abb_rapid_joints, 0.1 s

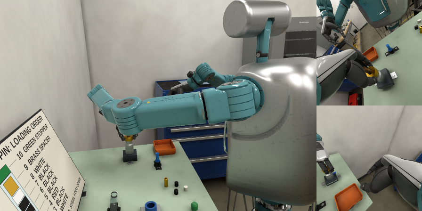R joints 79 30 -66 128 -139 90 -71, 473 -11 194, 11 54 -84, 98 -21 0, 20, tips 15 22 124, 15 71 125, 6 43 74. L joints 86 33 -71 59 112 -97 -91, 540 212 103, 0 1 -100, 48 88 1, 29, tips 15 -25 124, 22 -69 125, 4 -68 124. Torso joints 281. Base. Camera -155 836 493, 62 -74 -27, -78 -63 -4
T_ROB_R: MoveAbsJ [79.5,29.9,-66.0,128.3,-138.9,90.2,-71.3], vmax, fine, tool0;
T_ROB_R: g_MoveTo 20.2;
T_ROB_R: Set_thumb [15.2,22.1,124.5];
T_ROB_R: Set_index [15.1,71.2,125.4];
T_ROB_R: Set_middle [6.2,43.4,74.0];
T_ROB_L: MoveAbsJ [86.2,32.7,-70.9,58.6,111.5,-97.1,-91.0], vmax, fine, tool0;
T_ROB_L: g_MoveTo 29.0;
T_ROB_L: Set_thumb [14.7,-24.7,123.8];
T_ROB_L: Set_index [22.5,-69.1,124.6];
T_ROB_L: Set_middle [3.6,-68.2,124.0];
Set_torso [281.2];
Set_base [0.0,0.0,0.0];

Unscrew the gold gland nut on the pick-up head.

T_ROB_R: g_MoveTo 20.7;
T_ROB_R: Set_thumb [15.3,21.7,124.6];
T_ROB_R: Set_index [14.9,71.5,125.4];
T_ROB_R: Set_middle [6.3,43.4,73.2];
T_ROB_L: MoveAbsJ [83.4,43.3,-70.7,75.8,109.9,-78.9,-64.1], vmax, fine, tool0;
T_ROB_L: g_MoveTo 14.1;
T_ROB_L: Set_thumb [17.9,-51.7,114.7];
T_ROB_L: Set_index [20.9,-52.1,119.5];
T_ROB_L: Set_middle [3.9,-61.6,122.0];
Set_base [0.1,0.0,0.0];
